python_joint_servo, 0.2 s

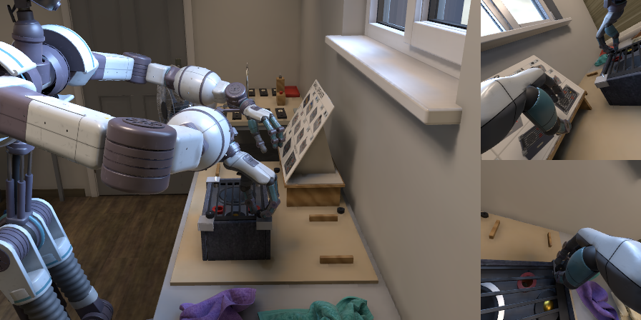R joints 95 37 -102 118 43 -93 113, 631 -83 1008, 4 0 -100, 88 -47 3, 14, tips 20 41 152, 34 75 154, 8 76 154. L joints 59 74 -62 99 134 -27 -65, 680 356 1034, 32 -35 -88, -58 67 -47, 58, tips 22 -18 153, 34 -97 155, 9 -97 155. Torso joints 551. Base. Camera 607 -1193 1588, -2 93 -37, 100 1 -3
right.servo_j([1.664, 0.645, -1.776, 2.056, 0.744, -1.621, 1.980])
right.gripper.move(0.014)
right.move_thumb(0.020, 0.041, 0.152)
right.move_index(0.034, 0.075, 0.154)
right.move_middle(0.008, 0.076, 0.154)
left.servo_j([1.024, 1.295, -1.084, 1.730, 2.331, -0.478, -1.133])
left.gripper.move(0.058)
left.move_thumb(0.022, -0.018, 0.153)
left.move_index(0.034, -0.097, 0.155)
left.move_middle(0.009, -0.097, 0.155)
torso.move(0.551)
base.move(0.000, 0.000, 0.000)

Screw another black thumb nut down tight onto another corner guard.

right.servo_j([1.639, 0.558, -1.740, 1.976, 0.842, -1.825, 2.213])
right.gripper.move(0.000)
right.move_thumb(0.023, 0.056, 0.148)
right.move_index(0.032, 0.067, 0.152)
right.move_middle(0.008, 0.070, 0.151)
left.move_thumb(0.021, -0.018, 0.153)
